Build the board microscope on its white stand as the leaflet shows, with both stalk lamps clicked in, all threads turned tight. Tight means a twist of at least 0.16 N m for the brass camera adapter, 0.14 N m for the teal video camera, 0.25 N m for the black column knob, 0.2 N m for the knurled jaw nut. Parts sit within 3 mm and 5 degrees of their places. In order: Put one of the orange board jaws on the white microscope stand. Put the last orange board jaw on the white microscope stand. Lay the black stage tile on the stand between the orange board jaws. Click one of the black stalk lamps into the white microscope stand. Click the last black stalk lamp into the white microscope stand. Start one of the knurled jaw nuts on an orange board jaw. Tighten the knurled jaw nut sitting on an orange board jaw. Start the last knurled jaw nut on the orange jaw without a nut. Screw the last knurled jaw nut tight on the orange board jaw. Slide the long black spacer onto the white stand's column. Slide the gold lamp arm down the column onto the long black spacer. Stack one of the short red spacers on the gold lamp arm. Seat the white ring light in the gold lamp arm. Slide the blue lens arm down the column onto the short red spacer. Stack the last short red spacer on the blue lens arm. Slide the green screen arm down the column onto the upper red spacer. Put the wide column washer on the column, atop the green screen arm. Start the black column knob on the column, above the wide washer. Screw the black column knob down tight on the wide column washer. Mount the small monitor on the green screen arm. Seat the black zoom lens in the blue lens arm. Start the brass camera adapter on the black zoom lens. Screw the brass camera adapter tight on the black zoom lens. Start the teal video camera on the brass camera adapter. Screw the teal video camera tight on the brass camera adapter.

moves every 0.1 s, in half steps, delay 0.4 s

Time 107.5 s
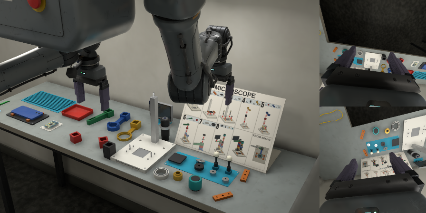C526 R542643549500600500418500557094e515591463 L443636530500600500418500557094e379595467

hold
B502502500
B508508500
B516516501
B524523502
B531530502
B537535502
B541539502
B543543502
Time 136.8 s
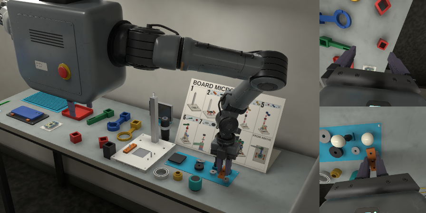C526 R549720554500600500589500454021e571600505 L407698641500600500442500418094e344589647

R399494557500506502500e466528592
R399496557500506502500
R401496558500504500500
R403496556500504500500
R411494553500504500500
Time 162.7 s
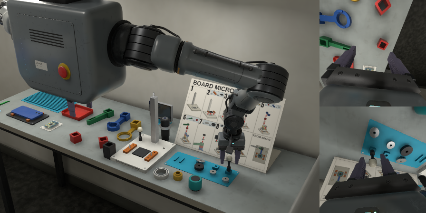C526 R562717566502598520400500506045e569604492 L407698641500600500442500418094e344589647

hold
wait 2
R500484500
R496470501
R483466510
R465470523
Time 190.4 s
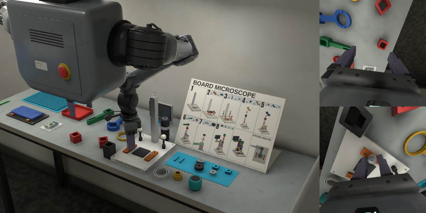C526 R464723606501600500460500591034e516607581 L407698641500600500442500418094e344589647

R500500500
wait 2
R500500498500548500500
R501500496500596500500
R501500496500610502500
R499500496500610500500
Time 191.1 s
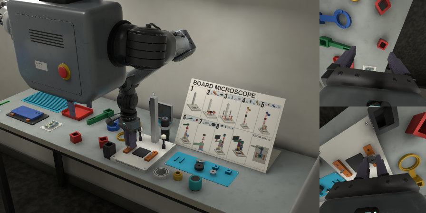C526 R464723607501600500435500576023e514605583 L407698641500600500442500418094e344589647

R499500496500610500500
R497500496500610500500
R497500496500610500500
R495500497500610500500
R496500499500610500500
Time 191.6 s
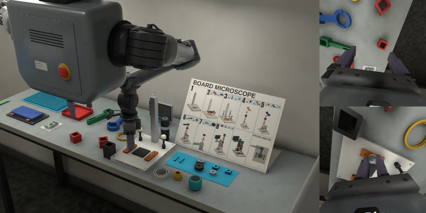C526 R464723606501600500508500600023e519613578 L407698641500600500442500418094e344589647

R496500499500610500500
R494500501500610500500
R494500501502610500500
R494500503502612500500e499514490
R496500503500610500500e499496504
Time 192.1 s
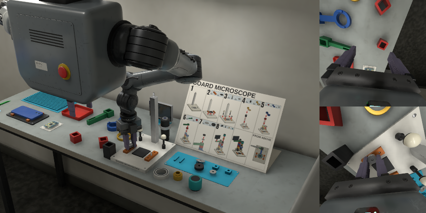C526 R463723604500600499591500542023e521624571 L407698641500600500442500418094e344589647

R497500505500610500500e496500501
R497500505500610500500e496502499
R499500504500610500500e496502501
R499500504500610500500e498504500
R501500506500612500500e498500502
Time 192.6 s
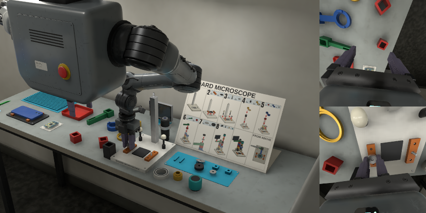C526 R461723605500600500574500432023e520630568 L407698641500600500442500418094e344589647

R501500506500612500500e498502500
R503500504500610500500e498502498
R503500504500610500500e500496502
R505500503500610500500e500502498
R505500503500610500500e502504498
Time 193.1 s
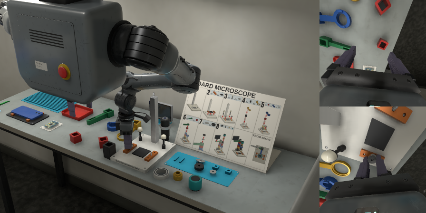C526 R461723606500600500476500403023e519630568 L407698641500600500442500418094e344589647

R506500501500610500500e502498502
R504500501500604500511e502502498
R504500499500570500500
hold
R498500500500464500500
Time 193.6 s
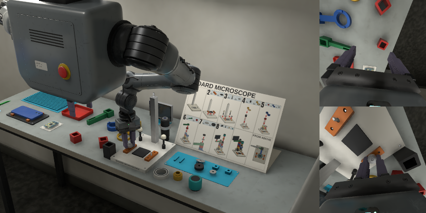C526 R462723607500600500404500473023e519630568 L407698641500600500442500418094e344589647

R496500499500412500500
R494500499500392500500e499466524
R494500497500388500500
R495498497500388500500
R497500496500390500500e495462525
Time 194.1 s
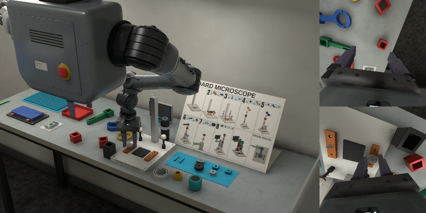C526 R463723607500600500400500502034e519631567 L407698641500600500442500418094e344589647

R497500496500390500500
R497498494500388500500
R499500494500388500500
R503500494500390500500e489458524
R503500494500390500500
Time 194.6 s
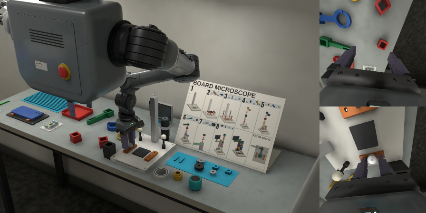C526 R461723606500600500459500409034e518619575 L407698641500600500442500418094e344589647

R503500495500388500500e493478511
R503500495500388500500e504498499
R506500497500390500500e506502497
R506500499500388500500e500494502
R506500501500388500500e500492502
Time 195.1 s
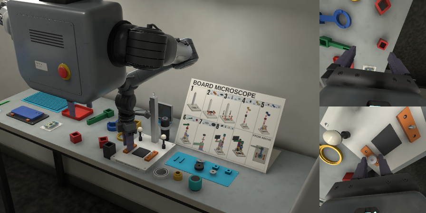C526 R461723605500600500551500414034e516610580 L407698641500600500442500418094e344589647

R506500501500388500500e502500500
R504500501500388500500e502500500
R505500503500388500500e502500500
R503498504500388500500e502500500
R503500506500390500500e500500500
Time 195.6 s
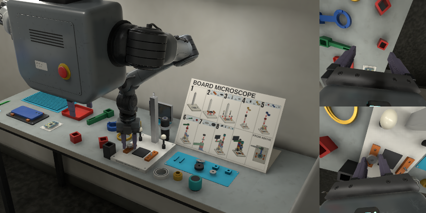C526 R463723604500600500600500505034e517609580 L407698641500600500442500418094e344589647

R503500506500390500500e498500500
R501500504500388500500e498500500
R499500504500388500478e494498503
R499500504500388500500
R497500506500396500500
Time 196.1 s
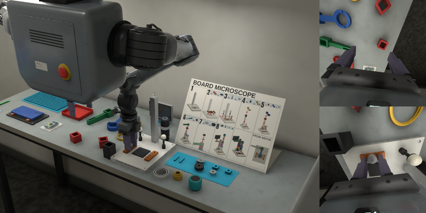C526 R464723605500600500533500594034e517609580 L407698641500600500442500418094e344589647

R499500504500436500500
R500500502500478500500
hold
hold
R500500500
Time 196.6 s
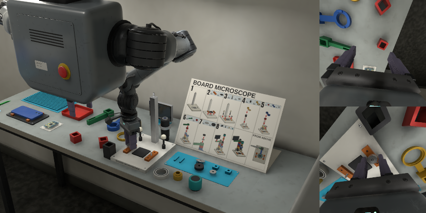C526 R464723607500600500443500582034e514605583 L407698641500600500442500418094e344589647

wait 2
R502500498500548500500
R501500496500596500500
R501500496500610500500
R499500494500610500500
R499500494500610500500
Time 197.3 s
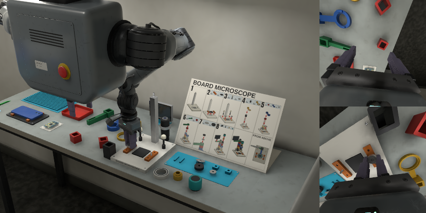C526 R464723607500600500439500579023e514605582 L407698641500600500442500418094e344589647

R497500496500610500500
R497500496500610502500
R495500497500610502500
R495500497500610500500
R496500499500610500500
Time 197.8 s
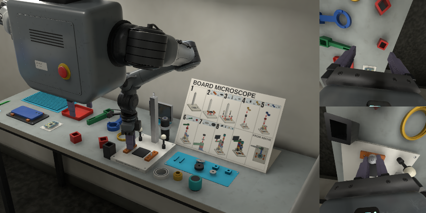C526 R464723605501600500539500592023e520616576 L407698641500600500442500418094e344589647

R496500499500612500500
R496500501500610500500
R496500501500610500500e496522486
R496500503500610500500e497510494
R496500503500610500500e496504499
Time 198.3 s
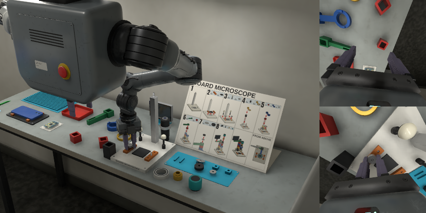C526 R463723604500600500598500521023e521625570 L407698641500600500442500418094e344589647

R497500505500610500500e496500501
R499500504500610500500e498506498
R499500504500612500500e498502500
R501500504500612500500e498498502
R501500504500610500500e498502498
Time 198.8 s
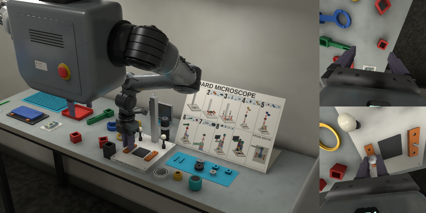C526 R461723605500600500558500418023e520630567 L407697641500600500442500418094e344589647

R503500504500610500500e500502500
R505500503500610500500e500500500
R505500503500612500500e500500500
R504500501500612500500e500500500
R506500501500610500500e501506496
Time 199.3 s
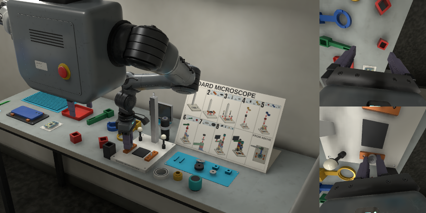C526 R461723606500600500456500410023e519631567 L407698641500600500442500418094e344589647

R506500499500602500511
R504500499500570500500
hold
R498500500500464500500e501470522
R496500499500412500500
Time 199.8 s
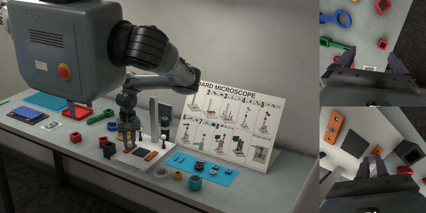C526 R462723607500600500401500484023e519632567 L407698641500600500442500418094e344589647

R496498501500392500500e500458530
R495500497500388500500
R495500495500388500500
R495500495500388500500
R497500496500388500500
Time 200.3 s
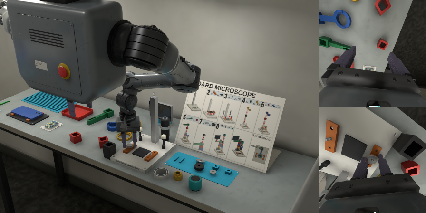C526 R462723607500600500404500472034e519627570 L407698641500600500442500418094e344589647

R499500496500390500500
R499498494500390500500
R501498494500388500500
R501500496500388500500e485458524
R503500495500388500500e492470515
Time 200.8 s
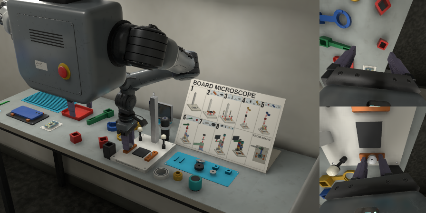C526 R461723606500600500469500405034e519620575 L407698641500600500442500418094e344589647

R506500497500390500500e501488504
R508500497500390500500e504498499
R506500497500388500500e506502497
R504500499500388500500e502498500
R504500501500388500500e500496502
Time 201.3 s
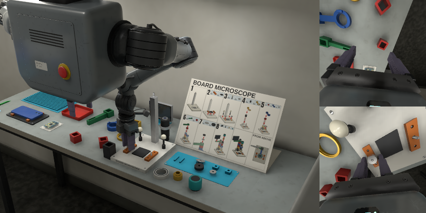C526 R461723605500600500569500428034e516610580 L407698641500600500442500418094e344589647

R505500503500388500500e502498500
R504500501500388500500e502498500
R505500503500390500500e502500500
R503500504500390500500e500502500
R503500506500388500500e498496502
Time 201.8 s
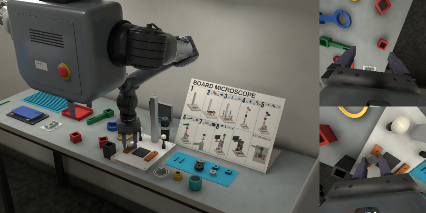C526 R463723604500600500597500526034e517609580 L407698641500600500442500418094e344589647

R501500506500388500500e496496503
R499500506500388500478e496502501
R497500506500388500500
R497500505500396500500e482474515
R499498504500436500500
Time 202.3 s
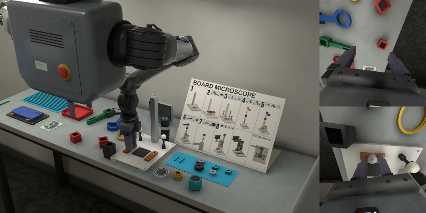C526 R464723605500600500512500599034e517609581 L407698641500600500442500418094e344589647

hold
R500500500500498500500
hold
hold
hold
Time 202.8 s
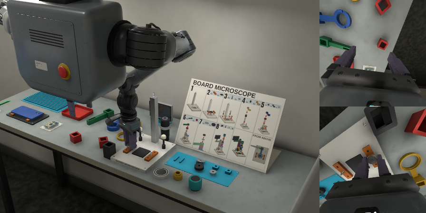C526 R464723607500600500436500577024e514605583 L407698641500600500442500418094e344589647

R502500498500548500500
R503500495500596500500
R501500496500610500500
R501500496500612500500
R499500494500612500500
R499500494500612500500
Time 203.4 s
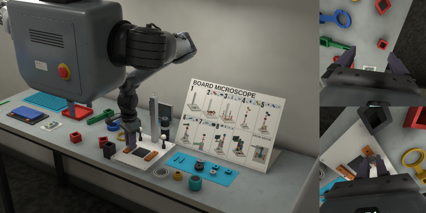C526 R464723606500600500457500590023e515607582 L407698641500600500442500418094e344589647

R497500496500612500500
R497500496500610500500
R497500496500612502500
R495500497500612502500
R496500499500612500500
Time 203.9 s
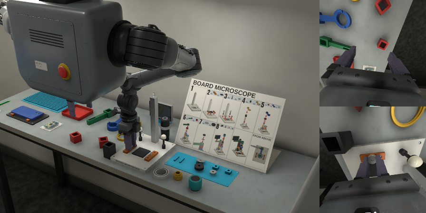C526 R464723605500600500559500581023e520618575 L407698641500600500442500418094e344589647

R496500499500606500500
R498500500500580500500
R498500500500552500500e498500500
R500500500500538500500
R500500500500536500500e500500500
